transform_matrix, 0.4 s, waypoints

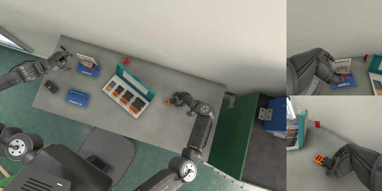R 596 -187 862, -39 40 -83, 72 70 0, 26, tips 13 13 105, 13 67 105, 5 36 56, -8 35 49, -18 34 45. L 433 352 1021, 29 -51 -81, -87 -50 0, 34, tips 13 -7 104, 13 -71 105, 5 -36 62, -8 -33 56, -18 -32 51. Base. Camera 370 -91 1911, 14 7 -99, 56 -83 2
right matrix: -0.576 0.717 -0.392 0.596 0.594 0.697 0.402 -0.187 0.561 -0.001 -0.828 0.862; gripper: 0.026; thumb: 0.013 0.013 0.105; index: 0.013 0.067 0.105; middle: 0.005 0.036 0.056; ring: -0.008 0.035 0.049; little: -0.018 0.034 0.045
left matrix: 0.403 -0.868 0.291 0.433 -0.702 -0.497 -0.510 0.352 0.587 0.001 -0.810 1.021; gripper: 0.034; thumb: 0.013 -0.007 0.104; index: 0.013 -0.071 0.105; middle: 0.005 -0.036 0.062; ring: -0.008 -0.033 0.056; little: -0.018 -0.032 0.051
base: 0.000 0.000 0.000

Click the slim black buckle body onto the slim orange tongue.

right matrix: -0.407 0.872 -0.272 0.595 0.720 0.490 0.492 -0.186 0.563 0.005 -0.827 0.879; gripper: 0.055; thumb: 0.012 -0.008 0.105; index: 0.013 0.086 0.106; middle: 0.005 0.036 0.061; ring: -0.008 0.035 0.053; little: -0.018 0.033 0.048
left middle: 0.005 -0.037 0.061
